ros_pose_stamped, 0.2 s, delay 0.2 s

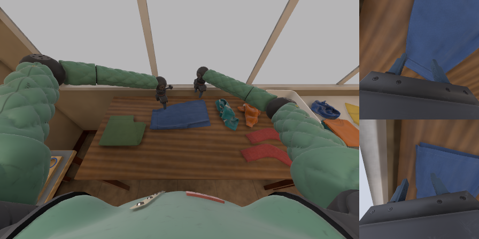R 933 -156 116, 12 3 -99, -88 -46 -13, 58. L 807 130 111, 6 1 -100, -89 -45 -6, 63. Base. Head 0 52. Camera 143 0 791, 61 0 -80, 0 -100 0
right_pose: {position: {x: 0.9332, y: -0.1555, z: 0.1157}, orientation: {x: -0.852, y: 0.519, z: -0.045, w: 0.046}}
right_gripper: {position: 0.0576}
left_pose: {position: {x: 0.8070, y: 0.1301, z: 0.1107}, orientation: {x: -0.853, y: 0.522, z: -0.020, w: 0.021}}
left_gripper: {position: 0.0627}
base: {forward: 0.0000, left: 0.0000, turn_left: 0.000}
head: {pan: 0.000, tilt: 0.908}

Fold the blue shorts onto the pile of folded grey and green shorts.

right_pose: {position: {x: 0.9235, y: -0.1324, z: 0.1109}, orientation: {x: -0.915, y: 0.401, z: -0.030, w: 0.028}}
right_gripper: {position: 0.0616}
left_pose: {position: {x: 0.7838, y: 0.0995, z: 0.1079}, orientation: {x: -0.915, y: 0.403, z: -0.011, w: 0.010}}
left_gripper: {position: 0.0657}
head: {pan: 0.002, tilt: 0.907}
